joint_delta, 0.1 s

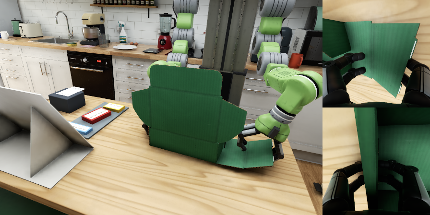R joints -10 7 33 62 134 128 53, 540 -118 861, 0 0 -100, -2 100 0, 4, tips 18 -11 130, 18 10 130, -18 9 130, -18 -11 130. L joints 12 -3 61 40 153 127 37, 533 219 896, 0 -31 -95, -2 95 -31, 46, tips 19 31 131, 18 -31 131, -18 -31 130, -18 31 130. Torso joints 769. Base. Camera 1143 163 1309, -82 -37 -44, -43 90 3

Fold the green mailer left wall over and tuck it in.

R500500500501500500500496t500515489i500475481m500476482r500526481 L476489538508472546504500t500500500i500500500m500500500r500500500 B500500500
